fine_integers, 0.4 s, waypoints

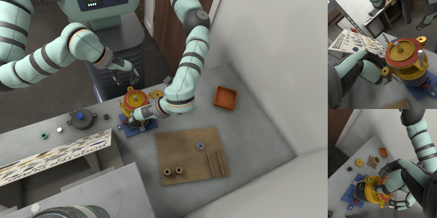R 424 -31 220, 17 -4 -99, 19 98 -1, 30, tips 12 18 104, 20 60 105, 5 60 105. L 553 -21 171, -18 2 -98, 10 100 0, 30, tips 13 -18 105, 20 -60 105, 5 -60 105. Base. Camera 803 -100 760, -38 25 -89, 40 91 8
42351,-3110,21964,2850,29585,-330,2960,1239,1788,10419,2022,5993,10469,485,6023,10482,55325,-2097,17132,-1417,-29515,-139,3014,1282,-1766,10472,2020,-6042,10550,528,-6037,10527,0,0,0

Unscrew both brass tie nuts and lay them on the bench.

42330,-1995,16986,1343,29471,-121,3050,1213,1737,10416,2035,6061,10533,483,6028,10478,55303,-2158,17143,-1415,-29519,-152,3074,1303,-1788,10473,2023,-6035,10552,533,-6070,10530,1,0,3
